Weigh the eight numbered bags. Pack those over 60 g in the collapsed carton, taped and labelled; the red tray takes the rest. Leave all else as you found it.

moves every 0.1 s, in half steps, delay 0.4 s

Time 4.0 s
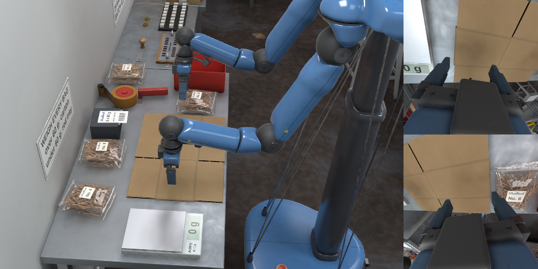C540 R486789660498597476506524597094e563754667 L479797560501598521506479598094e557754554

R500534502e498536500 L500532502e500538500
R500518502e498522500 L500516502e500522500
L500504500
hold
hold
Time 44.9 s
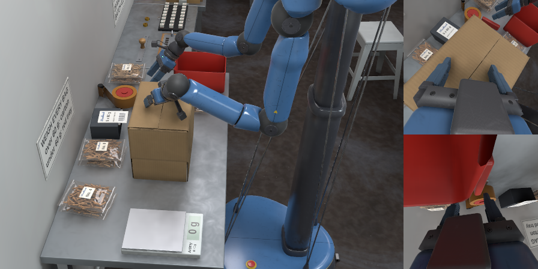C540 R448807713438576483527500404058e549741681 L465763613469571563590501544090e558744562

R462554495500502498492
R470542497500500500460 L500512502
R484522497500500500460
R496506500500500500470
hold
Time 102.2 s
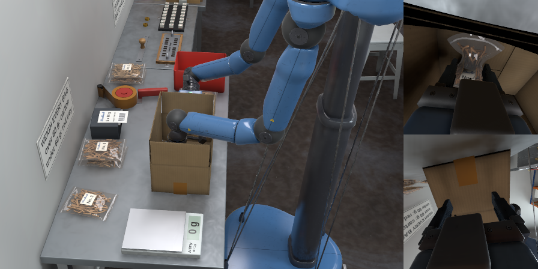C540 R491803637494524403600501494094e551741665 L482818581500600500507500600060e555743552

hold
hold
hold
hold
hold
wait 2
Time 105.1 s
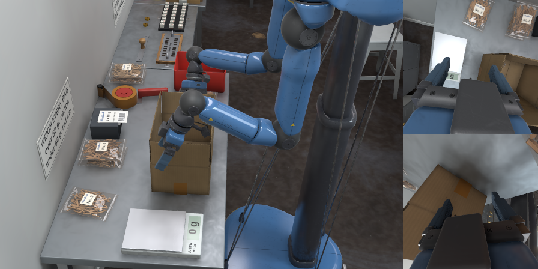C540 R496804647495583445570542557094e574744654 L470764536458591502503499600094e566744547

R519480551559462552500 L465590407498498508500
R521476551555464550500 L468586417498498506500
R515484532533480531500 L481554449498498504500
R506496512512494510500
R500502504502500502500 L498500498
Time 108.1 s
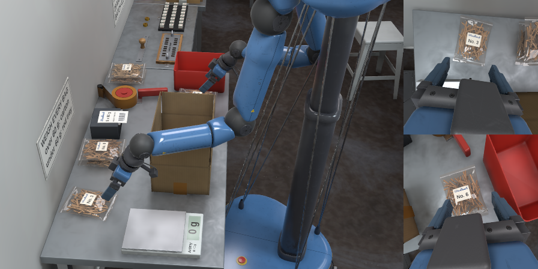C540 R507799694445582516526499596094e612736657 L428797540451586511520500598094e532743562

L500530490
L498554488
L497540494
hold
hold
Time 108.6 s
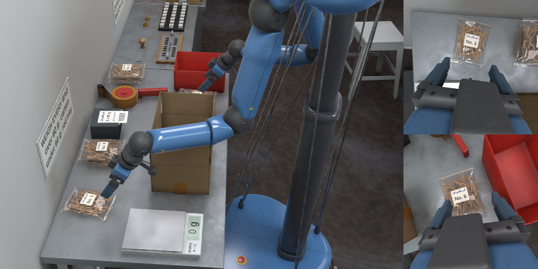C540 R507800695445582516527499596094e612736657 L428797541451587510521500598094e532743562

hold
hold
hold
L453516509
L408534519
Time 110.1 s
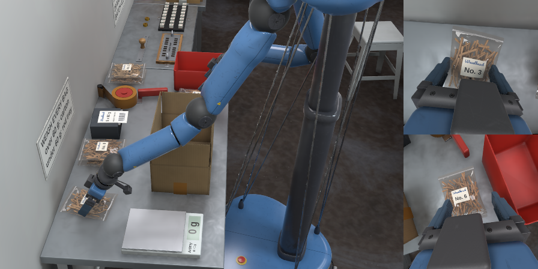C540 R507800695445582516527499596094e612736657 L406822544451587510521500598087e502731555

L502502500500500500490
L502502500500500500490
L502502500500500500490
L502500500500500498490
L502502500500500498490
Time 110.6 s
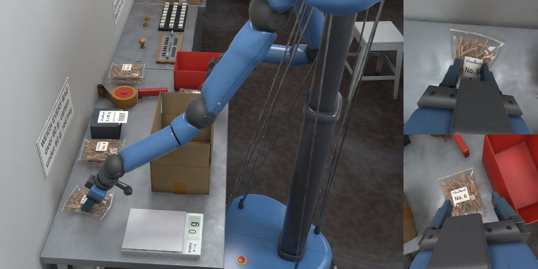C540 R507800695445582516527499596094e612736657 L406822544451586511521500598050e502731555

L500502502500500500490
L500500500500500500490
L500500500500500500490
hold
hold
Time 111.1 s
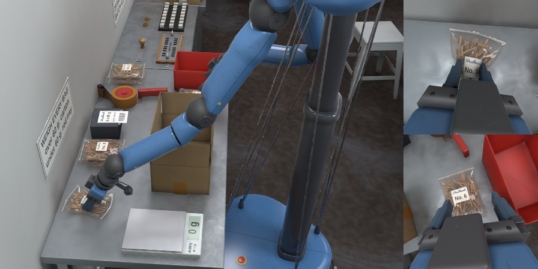C540 R507800695445582516527499596094e612736657 L406822544451587511521500598045e502731555

hold
hold
hold
hold
hold
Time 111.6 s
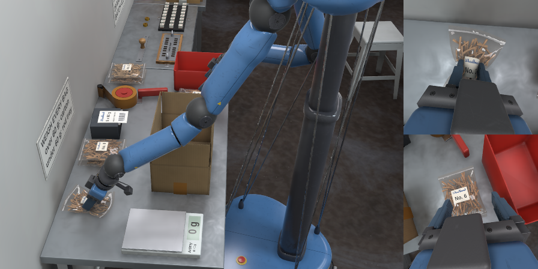C540 R507800695445582516527499596094e612736657 L406822544451586511521500598028e502731555

hold
L500500500
L500500500500500500503
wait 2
L499500504
L499496506
L505468503500500498497
L510436498
L514414497
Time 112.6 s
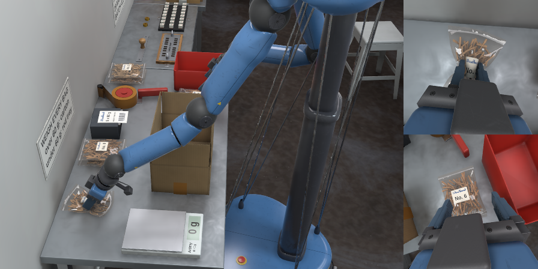C540 R507800695445582516527499596094e612736657 L406822544451586511520500598029e502731555

L518406497
L514428497
L506468499
hold
hold
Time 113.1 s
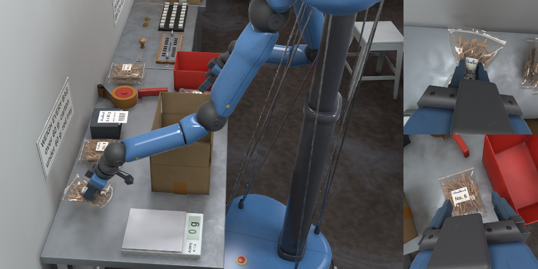C540 R506800695445582516527499596094e612736657 L408808544452587510521500598027e510736558

hold
hold
hold
hold
hold
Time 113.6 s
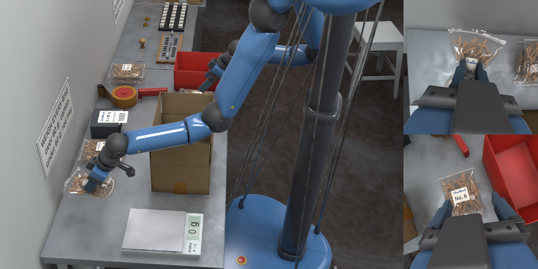C540 R506800695445582516527499596094e612736657 L410801544452587510520500598027e514738559

hold
hold
hold
hold
hold
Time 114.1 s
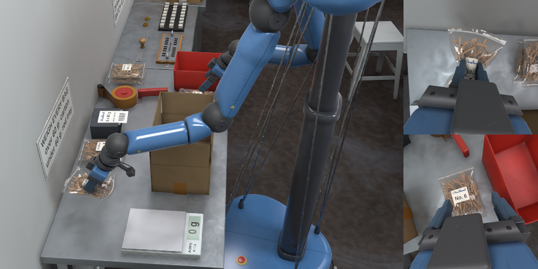C540 R507800695445582516527499596094e612736657 L410801544451587510521500598027e514738559

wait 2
L544492474500498500500
L590482447500496500500
L608476437500494502500
L608470437500494502500
L608472437500494500500
L606474438
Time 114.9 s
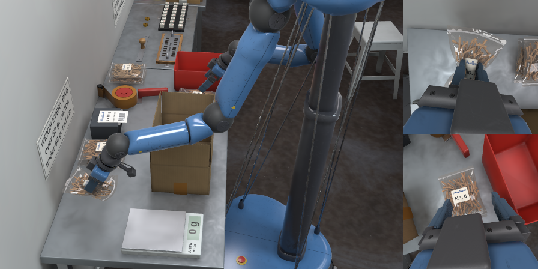C540 R506800695445582516527499596094e612736657 L413800542452587510520500598027e518739559

L604478438500494498500
L604484438500492498500
L599510441498492500500
L586536450498492500500
L551554470500494500500
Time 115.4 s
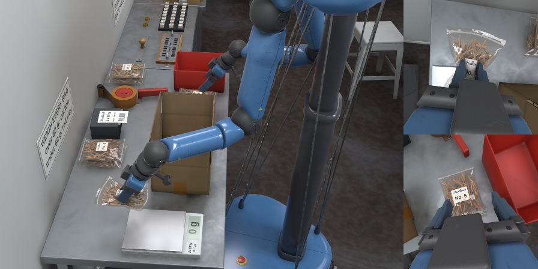C540 R507800695445582516527499596094e612736657 L442793525450586508515500599027e539744562

L517564491
L502570498
L500564498500500498539
L500538500
hold
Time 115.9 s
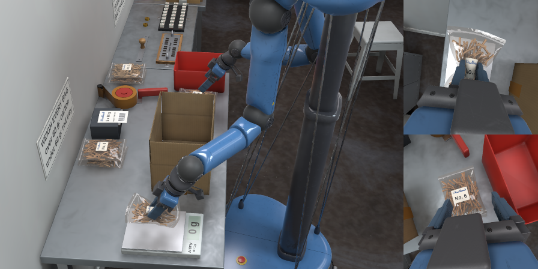C540 R507800695445582516527499596094e612736657 L465798511450586505509500600027e548744568

hold
hold
hold
L500500500
hold
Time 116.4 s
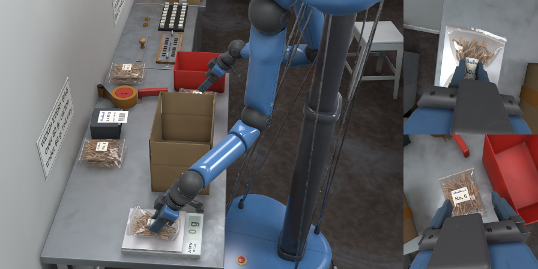C540 R506800695445582516527499596094e612736657 L465811511450587505509500600035e546744567

L500496500
L500474500
L506454499499500496528
L540452499498500476500
L579464496495500452500
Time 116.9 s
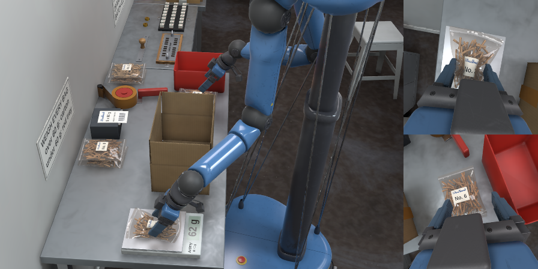C540 R507800695445582516527499596094e612736657 L465811511450587504508500600066e547744567

L604484493494500434500
L610500492495500430500
L572504495498498454500
L526502497499500482500
hold
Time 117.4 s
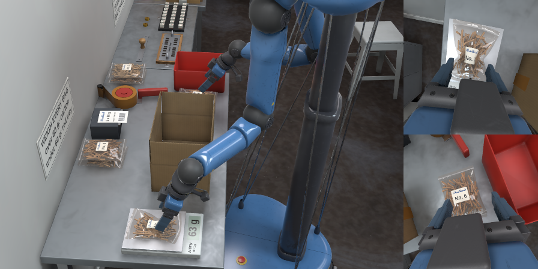C540 R507800695445582516527499596094e612736657 L474802511467594503508500600084e548744568

L500500500500500498500
hold
hold
hold
L458504504
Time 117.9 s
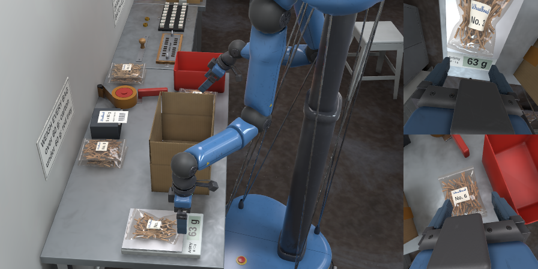C540 R507800695445582516527499596094e612736657 L489802510500600500508500600094e546744566

L414508508
L396510509
L400514510500498500500
L416524509
L436536508
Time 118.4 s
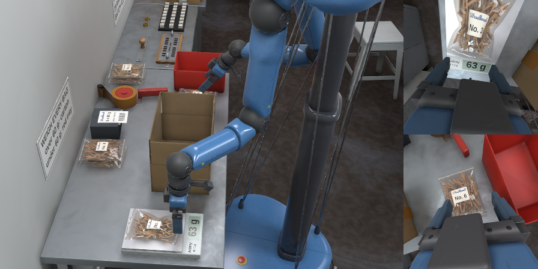C540 R507800695445582516527499596094e612736657 L483802510500600500508500600094e544744565

L466546504
L490550500
L500532500
L502510500
hold
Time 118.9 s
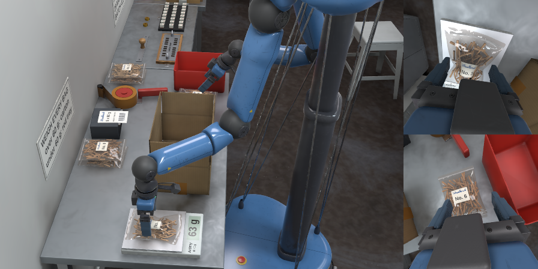C540 R506800695445582516527499596094e612736657 L461810512501600500507500600094e528741555

L502502500500500500490
L500502500500500500490
L500500500500500500490
hold
hold
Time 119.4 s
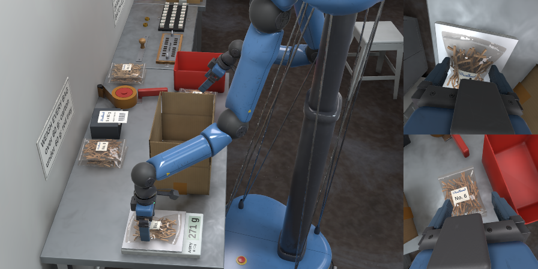C540 R507800695445582516527499596094e612736657 L460815512500600500507500600094e526741554

L500502500502500500490
L500500500502500500490
L500500500500500500490
L500500500500500500490
L500500502500500500490
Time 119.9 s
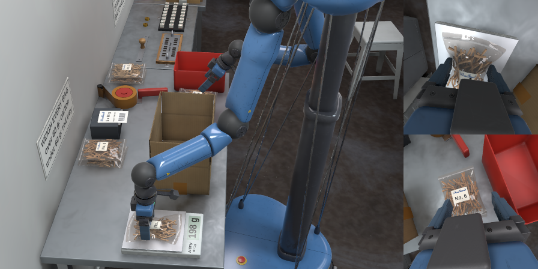C540 R507800695445582516527499596094e612736657 L460815512500600500507500600078e527741555

L502500500500500500490
L500500500500500500490
L500500500500500500490
L500500500500500500490
L500500500500500500490
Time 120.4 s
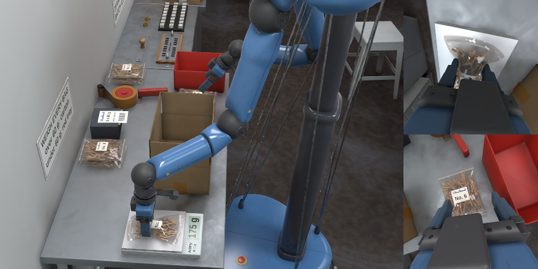C540 R507800695445582516527499596094e612736657 L460815513500600500507500600056e526741554

L500500500500500500490
L500500500500500500490
L500500500500500500490
hold
hold
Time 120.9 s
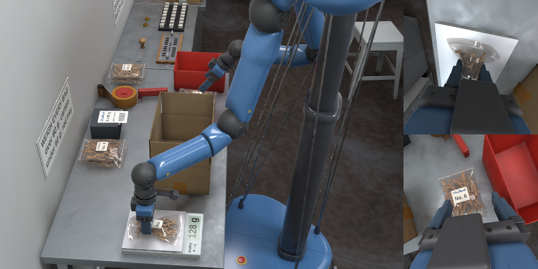C540 R507800695445582516527499596094e612736657 L460815512500600500507500600033e526741554

hold
hold
hold
hold
hold
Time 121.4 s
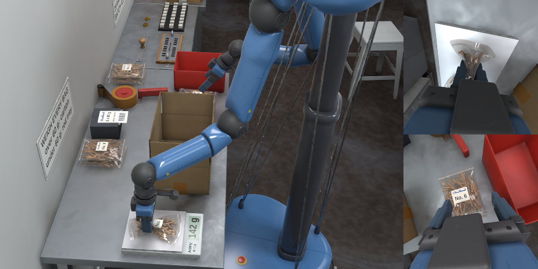C540 R507800695445582516527499596094e612736657 L460815512500600500507500600023e526741554

hold
hold
L500494500
L500464500
L500430500
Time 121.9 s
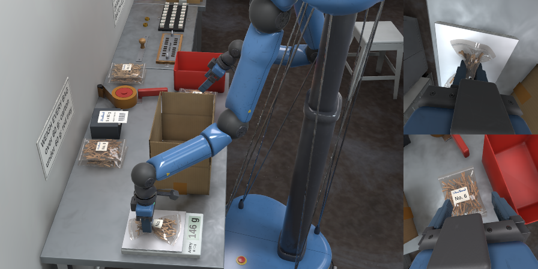C540 R507800695445582516527499596094e612736657 L460815512500600500507500600023e526741554

L500416502
L500420502
L500450500
hold
hold
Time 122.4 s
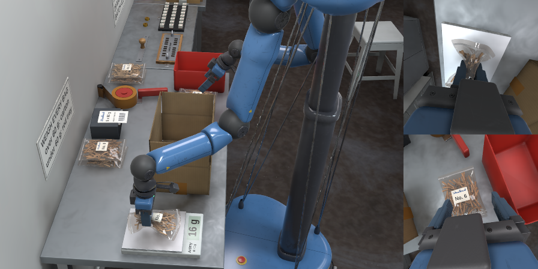C540 R507800695445582516527499596094e612736657 L460805512500600500507500600023e527741555

hold
L500498500
hold
hold
hold
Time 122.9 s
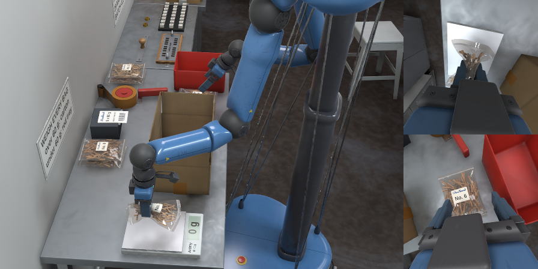C540 R507800695445582516527499596094e612736657 L460797512500600500507500600023e528741555

hold
hold
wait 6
L462462513497500507500
L424424528494500513500
L414408542493500518500
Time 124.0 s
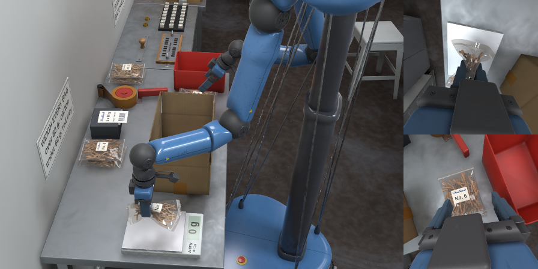C540 R507800695445582516527499596094e612736657 L460796513500600500507500600023e528741555

L420408549493500518500
L427408558495500519500
L437408567496500521500
L454412580498500523500
L470416591500500524500
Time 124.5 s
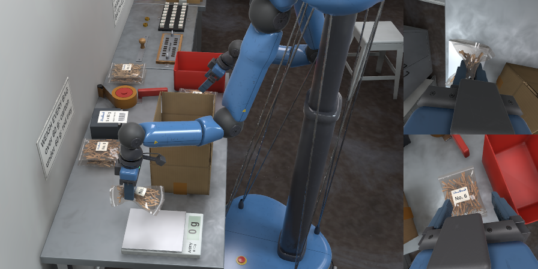C540 R507800695445582516527499596094e612736657 L446781519490599495507505600023e523740555

L495426603502502522500
L514438609508504519500
L532454610521508516500
L542466606537512515500
L549476601557522514500
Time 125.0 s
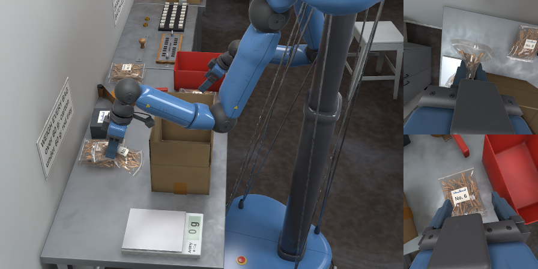C540 R507800695445582516527499596094e612736657 L432757541470595493505509599023e518739560

L552482594570528514500
L562488592563526511500
L572492592549518503500
L583500595531510492500
L593510595517506485500
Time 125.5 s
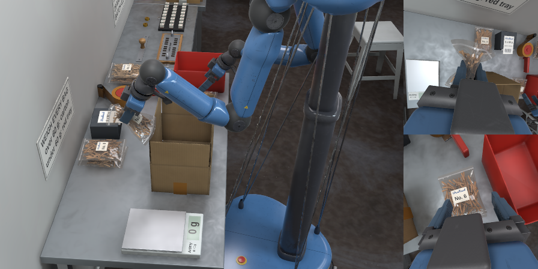C540 R507800695445582516527499596094e612736657 L442746570457586528518478596023e530742565

L598520590508504478500
L599530583503502471500
L596544570493500461500
L587562555479500453500
L551588531460498461500
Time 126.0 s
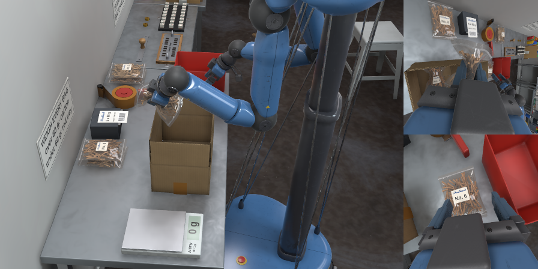C540 R507800695445582516527499596094e612736657 L464746595465573559526448581023e551744568

L516610511445498476500
L500616502438500485500
L500614498441502489500
L500606498458500493500
L500600500475500496500
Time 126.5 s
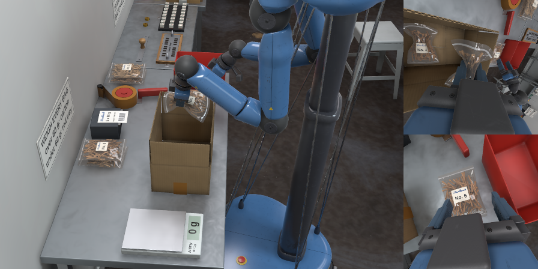C540 R507800695445582516527499596094e612736657 L484764610492591540509461592023e559743564

L502596498487500498500
L502592498496500499500
L502588500
L500580500
L500566500
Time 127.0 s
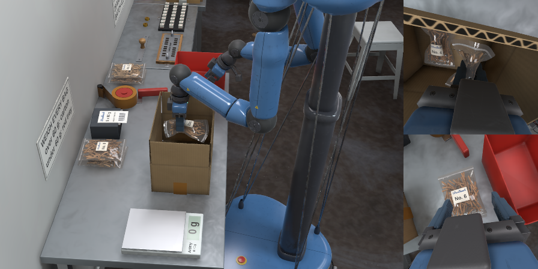C540 R507800695445582516527499596094e612736657 L484794610500600501507499600023e550744565

L500550500500500502537
L500528500
hold
hold
hold
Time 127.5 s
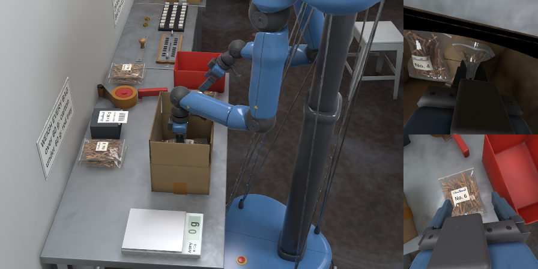C540 R507800695445582516527499596094e612736657 L484816610500600500507500600023e550744566

hold
hold
L502502498500500498500
hold
hold
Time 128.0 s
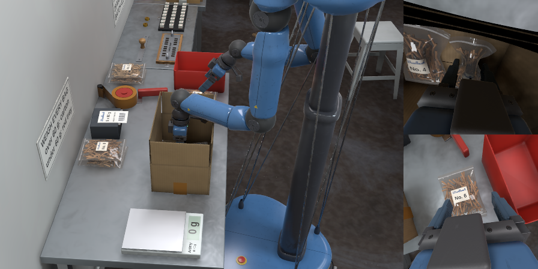C540 R507800695445582516527499596094e612736657 L484818610499600500507500600059e549744566

hold
hold
hold
hold
hold
hold
